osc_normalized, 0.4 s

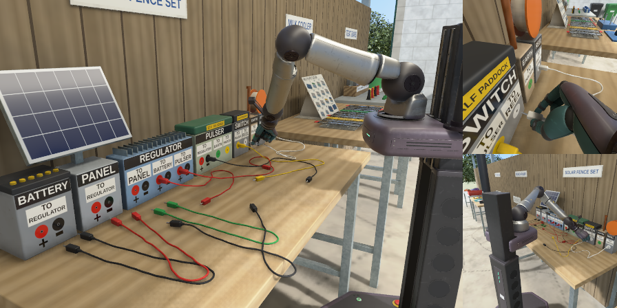R 535 -321 57, 54 -21 -82, -36 -93 0, 3, tips 16 33 124, 16 58 126, 7 45 63, -10 43 56, -22 42 51. Base. Camera 356 1156 425, 18 -94 -27, -98 -19 0

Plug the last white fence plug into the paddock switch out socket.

[0.000, -0.008, 0.003, 0.000, 0.000, 0.000, 1.00, 0.000, 0.000, 0.000, 0.000, 0.000, 0.000, 0.000, 0.000, 0.000, 0.000, 0.000, 0.000, 0.000, 0.000, 0.000, 0.000, 0.000, 0.000]
